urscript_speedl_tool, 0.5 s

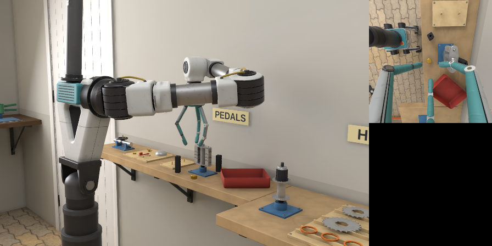R 37 325 1536, 0 100 0, 98 0 19, 52, tips 0 -32 199, 28 16 199, -28 16 199. Camera 469, 0 16 99, 100 0 0

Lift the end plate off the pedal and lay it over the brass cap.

speedl(in_tool([0.068, 0.038, -0.057, 0.00, 0.00, 1.71]), a=5)
rq_move(179)
set_thumb([0.000, 0.000, 0.000])
set_index([0.000, 0.000, 0.000])
set_middle([0.000, 0.000, 0.000])
